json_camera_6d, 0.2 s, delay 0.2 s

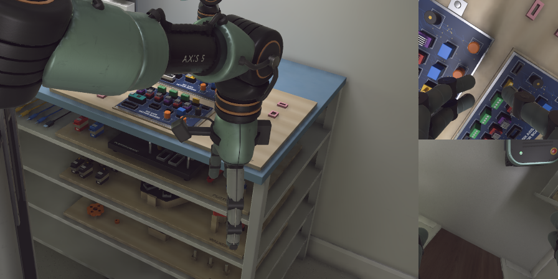R 25 87 809, -7 83 55, -9 -56 83, 126, tips 0 -75 146, 12 74 147, -12 74 147. L -11 -179 1530, -7 83 55, -2 55 -83, 28, tips 0 23 146, 12 -22 146, -12 -22 147. Base. Camera 1584, 6 -83 -55
{"right": {"position": [0.025, 0.087, 0.809], "rotation": [-0.994, -0.012, -0.112, -0.087, -0.558, 0.825], "gripper": 0.126, "thumb": [0.000, -0.075, 0.146], "index": [0.012, 0.074, 0.147], "middle": [-0.012, 0.074, 0.147]}, "left": {"position": [-0.011, -0.179, 1.530], "rotation": [0.998, 0.065, 0.024, -0.016, 0.555, -0.832], "gripper": 0.028, "thumb": [0.000, 0.023, 0.146], "index": [0.012, -0.022, 0.146], "middle": [-0.012, -0.022, 0.147]}, "base": [0.000, 0.000, 0.000]}

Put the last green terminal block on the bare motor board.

{"right": {"position": [0.014, 0.084, 0.805], "rotation": [-0.994, -0.005, -0.108, -0.087, -0.557, 0.826], "gripper": 0.126, "thumb": [0.000, -0.075, 0.146], "index": [0.012, 0.074, 0.147], "middle": [-0.012, 0.074, 0.147]}, "left": {"position": [-0.019, -0.182, 1.529], "rotation": [0.998, 0.060, 0.020, -0.016, 0.554, -0.832], "gripper": 0.028, "thumb": [0.000, 0.024, 0.146], "index": [0.012, -0.022, 0.146], "middle": [-0.012, -0.022, 0.147]}, "base": [-0.077, -0.015, 0.161]}
